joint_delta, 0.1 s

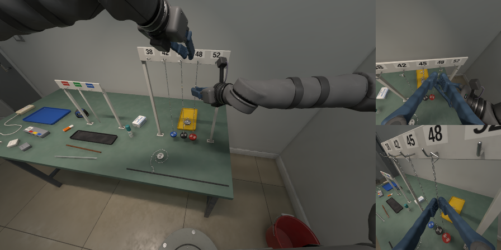R joints 109 47 -103 129 -163 61 65, 590 -55 364, 81 44 -38, 48 -88 0, 2. L joints 121 32 -83 113 -127 81 38, 546 -19 523, 72 -41 -56, -50 -87 0, 6. Camera 102 -3 631, 72 -3 -69, -4 -100 0

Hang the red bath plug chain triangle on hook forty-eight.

R436510561501490524452498 L503508502508505505497502
